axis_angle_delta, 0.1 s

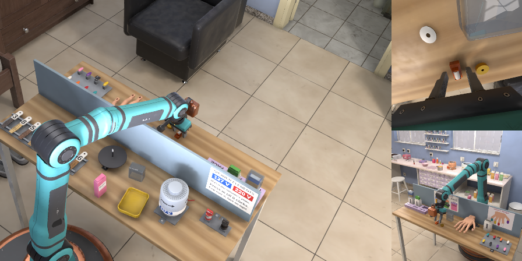R 725 -142 26, 29 -3 -96, 8 100 0, 43. Base. Camera -483 -758 1583, 61 27 -75, 53 -84 13

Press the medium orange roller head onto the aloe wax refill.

position: 0.2 0.0 -0.7
base: 0.0 0.0 0.0
